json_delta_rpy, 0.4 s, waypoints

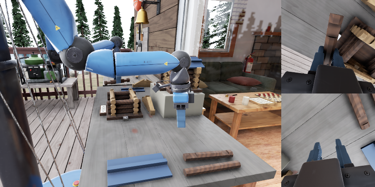R 579 -230 83, 12 -3 -99, -40 -91 -2, 36. L 374 238 134, 0 1 -100, 36 -93 -1, 22. Base. Camera 314 -715 362, 20 93 -31, 98 -21 2

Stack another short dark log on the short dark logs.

{"right": {"position": {"x": 37.1, "y": -89.7, "z": -20.0}, "rotation": {"roll": -1.7, "pitch": -2.0, "yaw": 15.4}}, "left": {"position": {"x": 13.0, "y": -59.0, "z": -5.0}, "rotation": {"roll": -0.6, "pitch": -0.1, "yaw": -16.9}, "grip": 0.00}, "base": {"forward": 0.1, "left": 0.1, "turn_left": 0.0}}
